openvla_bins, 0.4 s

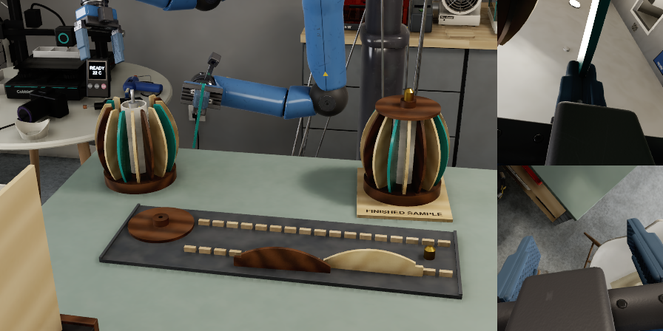R -365 -273 1786, 16 98 -10, -66 4 -75, 94. L -107 -144 1604, 4 25 -97, 98 16 8, 5. Base. Camera 1593, -2 -90 -43

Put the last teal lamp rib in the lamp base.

128 128 128 128 128 128 255 80 107 183 90 171 125 0 128 128 128
